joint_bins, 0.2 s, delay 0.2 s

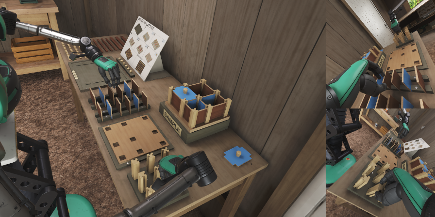R joints 28 57 -31 84 98 -80 -82, 431 -310 96, 0 1 -100, 1 100 1, 8, tips 16 31 123, 16 63 124, 6 44 73, -10 41 65, -21 39 58. L joints 33 75 -53 101 131 -37 -74, 447 244 139, 16 -31 -94, -46 82 -35, 18, tips 15 -30 124, 24 -63 125, 6 -64 125, -10 -40 66, -21 -39 60. Torso joints 362. Base. Camera 190 -638 703, 42 67 -61, 87 -48 6

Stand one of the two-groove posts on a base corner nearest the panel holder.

128 128 128 129 128 127 129 0 128 129 128 128 127 127 128 128 126 128 128 126 128 129 128 128 128 128 128 128 128 128 49 128 128 128 128 128 128 128 128 128 128 128 128 128 128 128 128 128 128 128
